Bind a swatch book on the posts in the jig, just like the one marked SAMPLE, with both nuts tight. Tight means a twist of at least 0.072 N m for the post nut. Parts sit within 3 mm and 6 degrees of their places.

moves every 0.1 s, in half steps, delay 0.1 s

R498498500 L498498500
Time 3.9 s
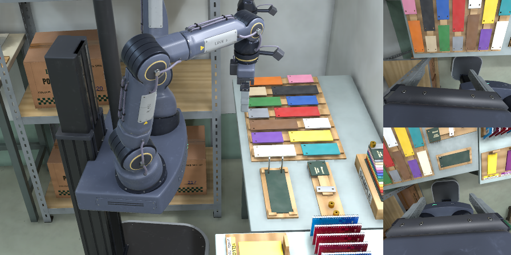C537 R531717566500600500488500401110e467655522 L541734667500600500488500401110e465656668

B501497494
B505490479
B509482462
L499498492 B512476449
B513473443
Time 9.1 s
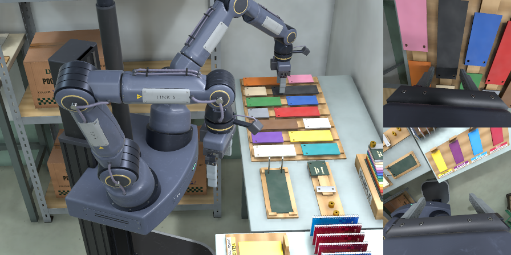C537 R509717491500600500466500406110e431656495 L578789689500600500500500400063e527681656

L498510500
L498502500500500500500
hold
hold
L498498500500500500483
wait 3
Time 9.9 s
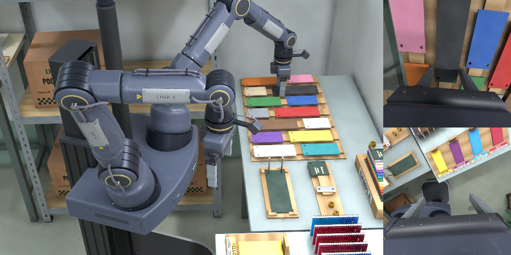C537 R509717491500600500466500406110e431656495 L578792689500600499500499400063e528682657

hold
hold
hold
hold
L497488493500502500500
L495476485500506500500
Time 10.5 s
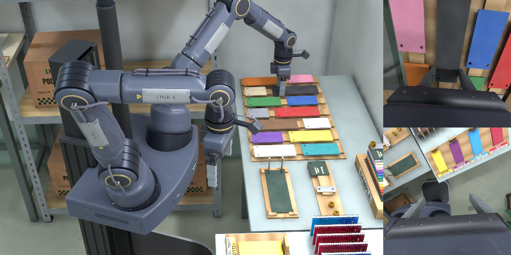C537 R509717491500600500466500406110e431656495 L578792688500600499500499400057e528682657

L491452458500514500500
L486430429500524500500
L481420401500536500500
L477426386500542500500
L477442376500544500500
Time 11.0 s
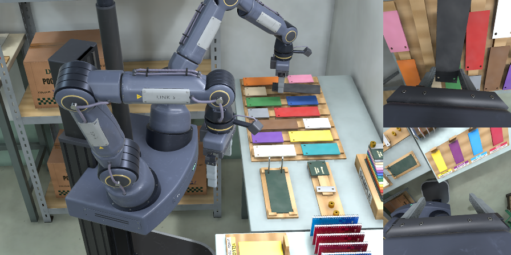C537 R509717491500600500466500406110e431656495 L575777671500600500478500402057e520671650

L477462374500544500500
L477482378500544502500
L477494378500544502500
L477498378498544500500
L477498374498546500500
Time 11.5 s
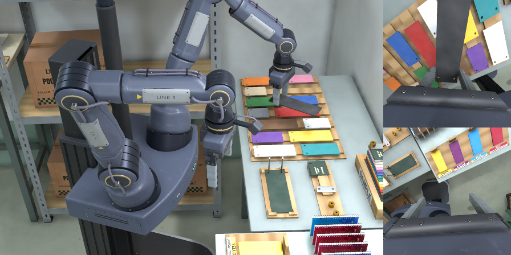C537 R509717491500600500466500406110e431656495 L569770637499600500440500420057e509662643

L477498376500546500500
L477500378500544500500
L477498378498544500500
L478498380498544500500
L479498378498544500500
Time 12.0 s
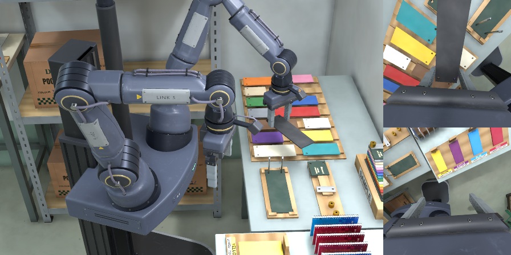C537 R509717491500600500466500406110e431656495 L564770603500600500412500453057e512661636

L478500380500542500500
L478500380500542500500
L479502389498540500500
L482508407498534500500
L486514430498526500500
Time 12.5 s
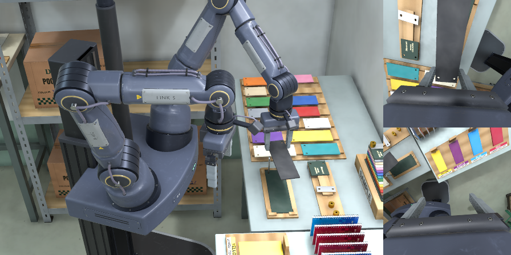C537 R509717491500600500466500406110e431656495 L558771571500600501400500490057e521664623

L491514460498514500500
L495510483500506500500
L499506496
L500504500
hold
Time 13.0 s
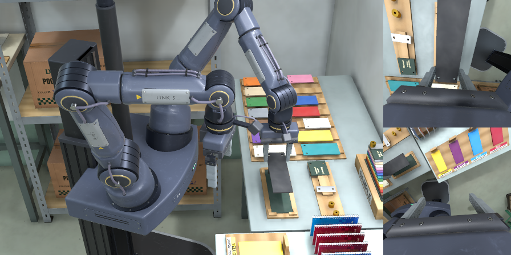C537 R509717491500600500466500406110e431656495 L557774563500600501400500500057e525667616

hold
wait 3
L497500504
hold
L499498504
L500498502
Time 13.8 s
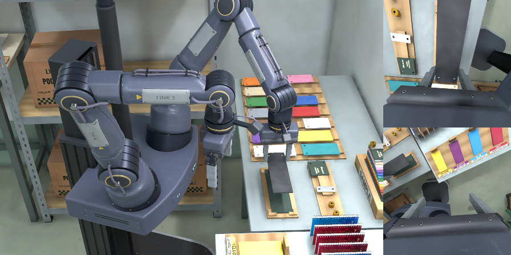C537 R509717491500600500466500406110e431656495 L557774564500600501400500500057e525667616

hold
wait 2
L500498502498500500500
L502498502
hold
L502502502
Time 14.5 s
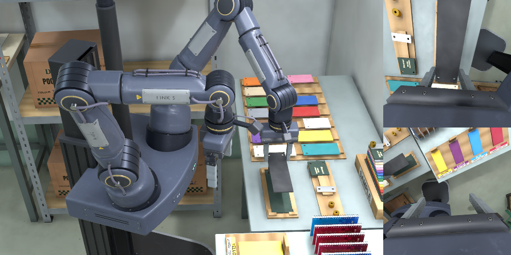C537 R509717491500600500466500406110e431656495 L557774564500600500400500500057e525667617

L500504502
L500506502
L500506502
hold
L498500500
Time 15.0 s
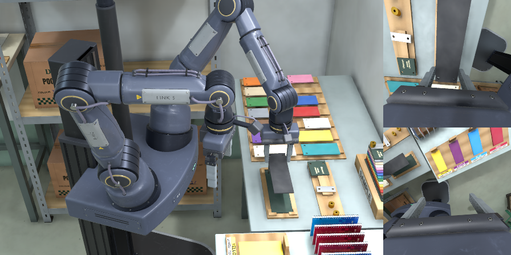C537 R509717491500600500466500406110e431656495 L558775564500600500400500500057e526668616

hold
hold
L500506502
L500514502
L498526502
L498538502
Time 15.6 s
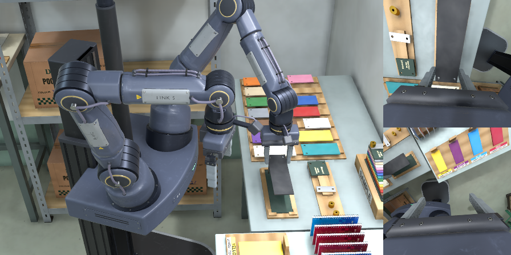C537 R509717491500600500466500406110e431656495 L558777564500600500400500500057e527668616

L498552502498502500500
L500548500
L498542500
L498536502
L498524502
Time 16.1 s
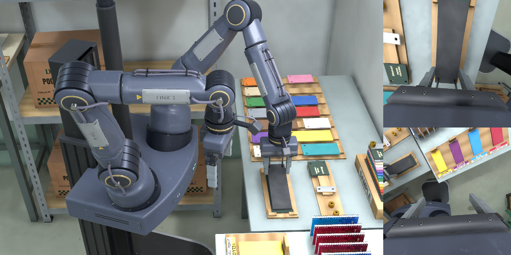C537 R509717491500600500466500406110e431656495 L558789564500600500400500500057e532673611

L498514502502500500510
L498506502502500500507
hold
hold
hold
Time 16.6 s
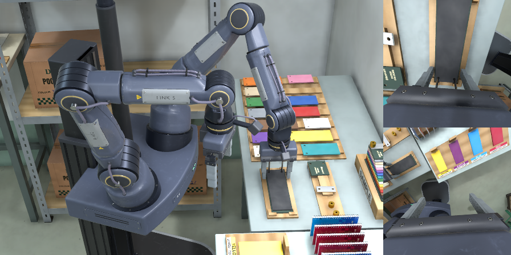C537 R509717491500600500466500406110e431656495 L557793564500600499400500500067e534674610

hold
hold
hold
L500488502
L500474502
L498448500
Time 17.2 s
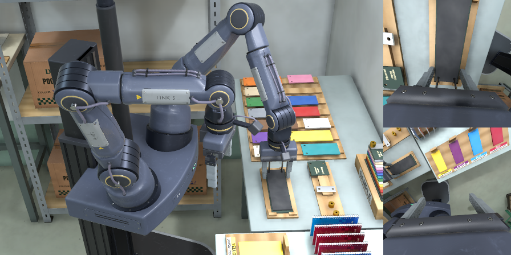C537 R509717491500600500466500406110e431656495 L558792564500600499400500500064e533674610

L498426502
L497422504500498500500
L498432510500494500500
L497452530500480500500
L494476556500464500500
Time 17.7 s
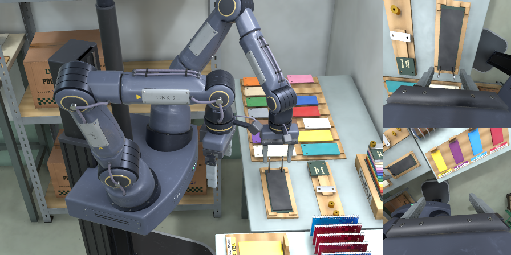C537 R509717491500600500466500406110e431656495 L557776565500600499400500499064e525667618

L490490579500450500500
L490498592502442500500
L489500600502436502500
L489500600500434502500
L489498600500436500500
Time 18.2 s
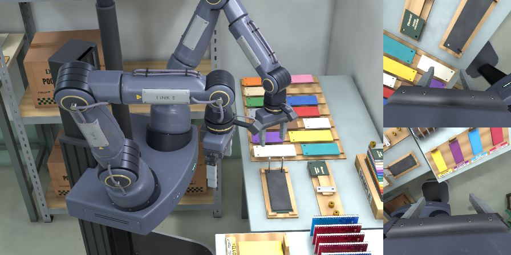C537 R509717491500600500466500406110e431656495 L555771586500600500412500453064e514661629

L488498602500434500500
L490500602500434500500
L491506600502436500500
L489518598502438500500
L489530596500438500500
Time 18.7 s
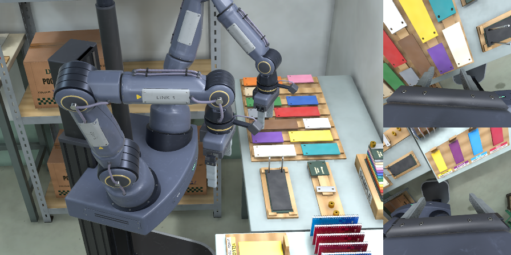C537 R509717491500600500466500406110e431656495 L553772610500600499450499413064e503658638

L490538579500448500500
L493542562502460500500
L495540540502474500500
L497532520500488500500
L497524508
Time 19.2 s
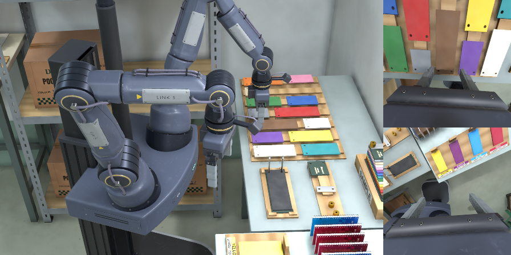C537 R509717491500600500466500406110e431656495 L551781632500600500497500400064e506660640

L498516502
L498508498
L498502500
hold
hold
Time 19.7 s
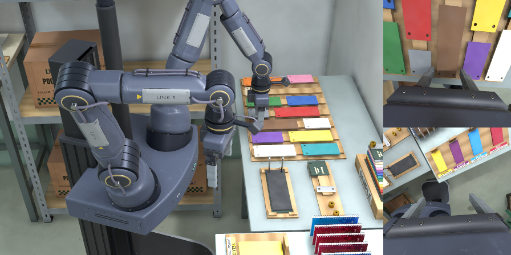C537 R509717491500600500466500406110e431656495 L551787633500600499500499400064e510662640

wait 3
L498500498
hold
hold
L498498500
hold
hold
L498504502
L500510502
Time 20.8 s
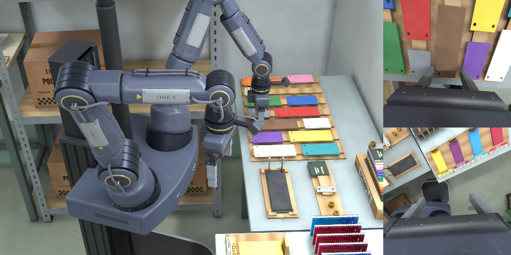C537 R509717491500600500466500406110e431656495 L551787633500600499500499400064e510662639

L500518502
L500524500502498498500
L498518500
L498510500500500500500
hold
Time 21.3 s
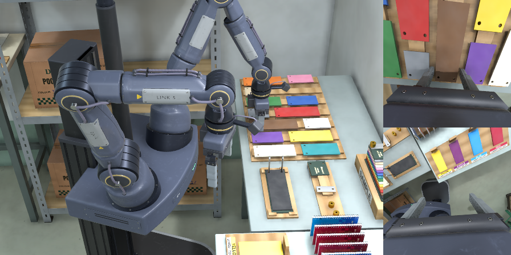C537 R509717491500600500466500406110e431656495 L551792633500600500500500400064e515664638

hold
hold
L498498500500500500483
hold
hold
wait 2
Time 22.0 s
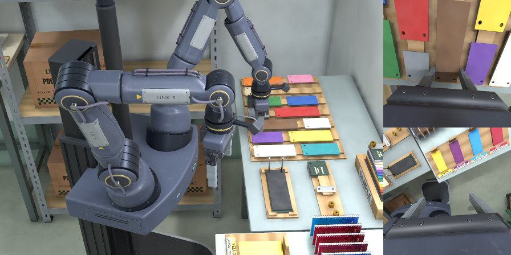C537 R509717491500600500466500406110e431656495 L551792633500600500500500400057e515664638

hold
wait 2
L499488496500502500500
L500474488500508498500
L502448466500524498500
L504426440500540500500
